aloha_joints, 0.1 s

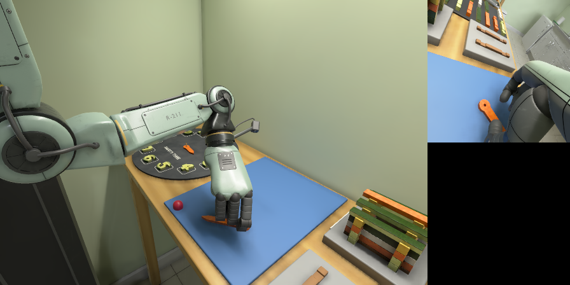R joints -59 -5 99 -35 -111 112, 338 192 892, 1 -2 -100, 48 -88 2, 21, tips 22 28 129, 23 85 131, 8 52 90, -13 48 80. Torso joints 827. Base. Camera 415 -185 1270, -28 85 -44, 95 32 0
[-1.021, -0.088, 1.727, -0.611, -1.938, 1.949, 0.19, 0.022, 0.028, 0.129, 0.023, 0.085, 0.131, 0.008, 0.052, 0.090, -0.013, 0.048, 0.080, 0.827, 0.000, 0.000, 0.000]

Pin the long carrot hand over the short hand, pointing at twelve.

[-1.021, -0.087, 1.673, -0.601, -1.895, 1.979, 0.19, 0.023, 0.028, 0.128, 0.022, 0.084, 0.130, 0.008, 0.052, 0.089, -0.013, 0.048, 0.080, 0.827, 0.000, 0.000, 0.000]
